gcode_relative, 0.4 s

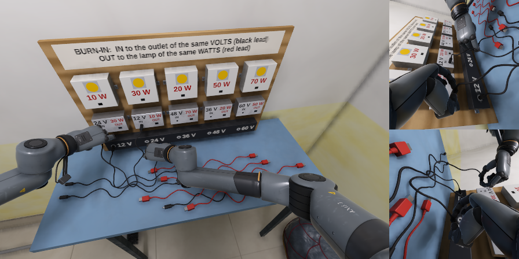R 567 179 71, 66 17 -73, -5 98 19, 1, tips 17 33 107, 25 57 109, 6 44 63, -14 43 57. L 547 364 177, 65 23 -73, -51 84 -19, 1, tips 16 -33 107, 25 -56 109, 6 -45 64, -14 -43 57. Base. Camera 131 4 671, 70 2 -72, 3 -100 0

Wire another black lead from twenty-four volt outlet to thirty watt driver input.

T1 G91 G1 X20.0 Y12.4 Z1.7 A0.0 B0.0 C0.0 S0.0
T1 M100 (index) 0.0 1.0 2.0
T2 G91 G1 X4.3 Y2.0 Z0.1 A-0.1 B0.0 C-6.7 S0.4
